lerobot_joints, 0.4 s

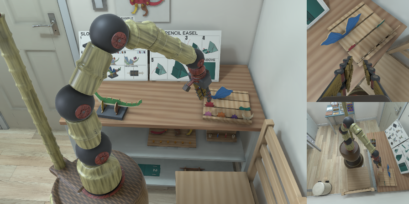R joints 16 -4 34 98 3 30 -4, 601 -157 886, 37 -9 -92, -24 -97 -1, 28. Torso joints 37. Base. Camera -315 -550 1691, 60 47 -65, 59 -81 -4
{"j1.pos": 16.1, "j2.pos": -4.4, "j3.pos": 34.2, "j4.pos": 97.9, "j5.pos": 2.5, "j6.pos": 29.6, "j7.pos": -4.3, "grip.pos": 21, "t1.pos": 37.0, "forward.pos": 0.0, "left.pos": 0.0, "turn_left.pos": 0.0}

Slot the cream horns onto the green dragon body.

{"j1.pos": 17.2, "j2.pos": 0.9, "j3.pos": 34.5, "j4.pos": 91.9, "j5.pos": -13.0, "j6.pos": 28.2, "j7.pos": 24.0, "grip.pos": 21, "t1.pos": 37.0, "forward.pos": 0.2, "left.pos": 0.1, "turn_left.pos": 0.0}
